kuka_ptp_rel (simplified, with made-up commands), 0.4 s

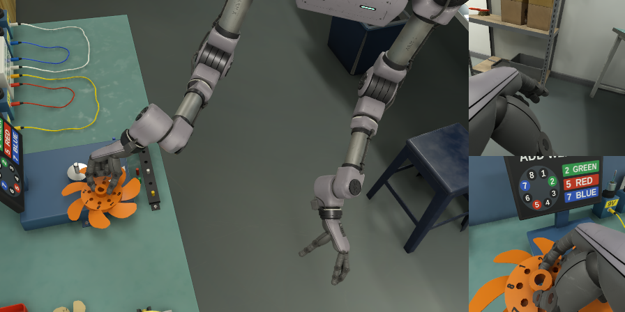R joints 13 14 82 -23 -68 112, 563 -475 944, 58 3 -82, -9 -99 -10, 12, tips 14 27 124, 22 65 125, 5 45 63, -12 43 55, -28 40 51. L joints 0 -11 71 116 24 -61, 511 122 751, 63 -32 -71, -49 -87 -4, 96, tips 15 12 123, 26 -105 124, 5 -106 125, -16 -106 122, -40 -102 103. Torso joints 568. Base. Camera 1168 -57 1978, -61 -9 -78, -25 96 8

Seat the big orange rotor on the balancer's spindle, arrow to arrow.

R: PTP_REL {A1 2.05, A2 0.74, A3 -2.17, A4 -4.02, A5 -9.84, A6 12.59}
R: GRIP(0.3)
